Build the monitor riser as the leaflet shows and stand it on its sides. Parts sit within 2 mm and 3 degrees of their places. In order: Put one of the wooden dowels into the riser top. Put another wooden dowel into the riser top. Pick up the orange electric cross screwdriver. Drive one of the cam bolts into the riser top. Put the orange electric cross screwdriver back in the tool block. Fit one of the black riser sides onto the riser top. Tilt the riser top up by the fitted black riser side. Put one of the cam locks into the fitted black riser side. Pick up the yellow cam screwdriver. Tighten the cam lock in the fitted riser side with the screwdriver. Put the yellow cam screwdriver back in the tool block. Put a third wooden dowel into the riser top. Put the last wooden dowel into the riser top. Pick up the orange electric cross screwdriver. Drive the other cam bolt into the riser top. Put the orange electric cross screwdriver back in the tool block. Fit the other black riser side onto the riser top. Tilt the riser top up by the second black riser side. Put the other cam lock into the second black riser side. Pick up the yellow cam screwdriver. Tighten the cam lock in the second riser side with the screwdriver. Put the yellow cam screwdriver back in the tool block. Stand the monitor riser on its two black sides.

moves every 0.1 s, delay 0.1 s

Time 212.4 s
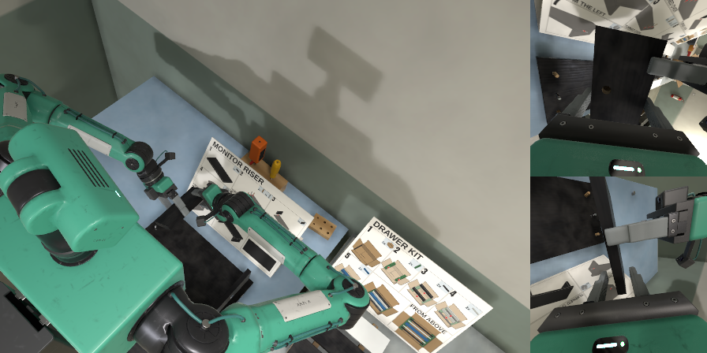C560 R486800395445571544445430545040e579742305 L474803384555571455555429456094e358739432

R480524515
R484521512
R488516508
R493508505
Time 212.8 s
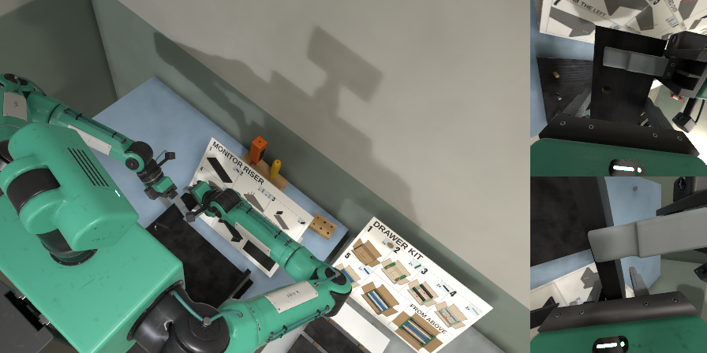C560 R479808400445571544445430545040e574747311 L473803383555571455555429456094e358739432

hold
R498501499
R499501499500500499460
hold
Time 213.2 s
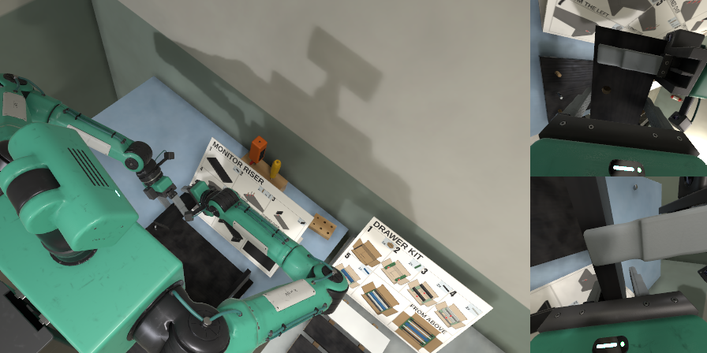C560 R478809401445571544445429544029e572748312 L473803384555571456556430456094e357739432

hold
hold
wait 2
L500499498500500500500
hold
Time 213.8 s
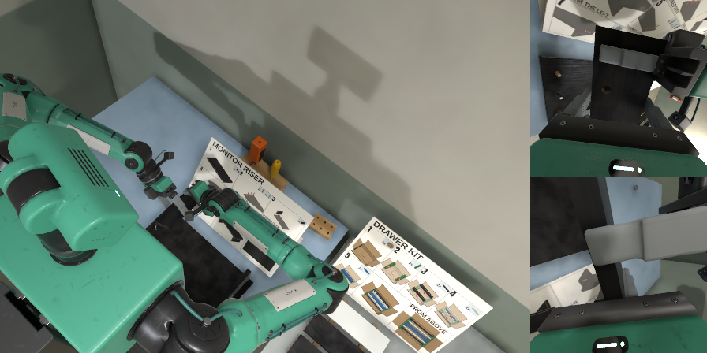C560 R478809401445571544445429544016e572748312 L473803384555571456556429457094e357739432

hold
L501498498
L501498498500500500516
hold
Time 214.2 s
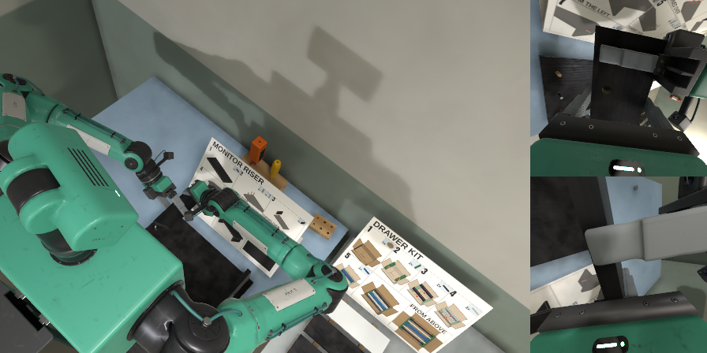C560 R478810401445571544444430544016e572749313 L473803384555570455556429457104e357739432

hold
hold
hold
R500498498 L492488505501501500500
L481473515
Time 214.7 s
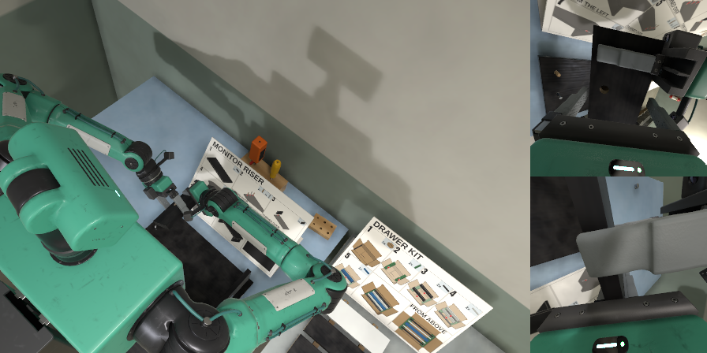C560 R478810401446571544444430544016e572749313 L473803384555570455556429457110e356737432

L471471524501501500500
L464480529501501500500
R494504496495500495500 L458491530504501504500
R486511492488501487500 L454500527509500510460
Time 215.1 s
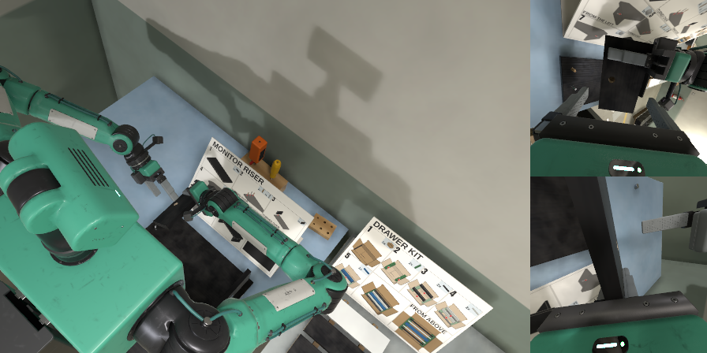C560 R478810401446572544444431545016e571749314 L459793395554572456556430455110e341722429

R481515490484501482500 L451512519516501519460
R481515489483501481500 L447523512523501527460
R482514488483500481500 L445528509527501532460
R482513488484500481500 L446527508529500533460
